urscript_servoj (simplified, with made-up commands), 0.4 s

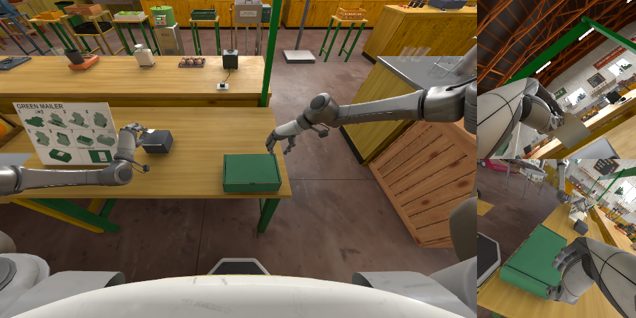R joints 83 62 -111 91 -31 38 99, 579 -173 945, -7 1 -100, 6 100 1, 39, tips 14 23 134, 25 79 136, 6 79 136, -11 79 131. L joints 50 74 -100 88 -66 -69 163, 681 435 970, 91 0 -42, -42 0 -91, 0, tips 17 -44 134, 25 -57 135, 6 -57 135, -11 -54 131. Torso joints 771. Base. Head 0 52. Camera 132 1 1463, 62 0 -79, 0 -100 0
right: servoj([1.4477, 1.0854, -1.9289, 1.5877, -0.5473, 0.6596, 1.7214])
right: rq_move(158)
right: set_thumb([0.014, 0.023, 0.134])
right: set_index([0.025, 0.079, 0.136])
right: set_middle([0.006, 0.079, 0.136])
right: set_ring([-0.011, 0.079, 0.131])
left: servoj([0.8685, 1.2960, -1.7488, 1.5277, -1.1599, -1.2103, 2.8450])
left: rq_move(255)
left: set_thumb([0.017, -0.044, 0.134])
left: set_index([0.025, -0.057, 0.135])
left: set_middle([0.006, -0.057, 0.135])
left: set_ring([-0.011, -0.054, 0.131])
set_torso([0.771])
set_base([0.000, 0.000, 0.0000])
set_head([0.0008, 0.8990])

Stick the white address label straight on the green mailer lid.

right: servoj([1.4439, 1.0842, -1.9283, 1.5851, -0.5468, 0.6589, 1.7181])
right: rq_move(159)
right: set_thumb([0.014, 0.024, 0.134])
right: set_index([0.025, 0.078, 0.136])
right: set_middle([0.006, 0.079, 0.135])
left: servoj([0.8699, 1.2921, -1.7501, 1.5248, -1.1636, -1.2272, 2.8469])
left: set_thumb([0.017, -0.048, 0.133])
left: set_index([0.024, -0.054, 0.134])
left: set_middle([0.006, -0.056, 0.134])
left: set_ring([-0.011, -0.055, 0.131])
set_torso([0.772])
set_base([0.000, 0.000, -0.0001])
set_head([0.0026, 0.8988])
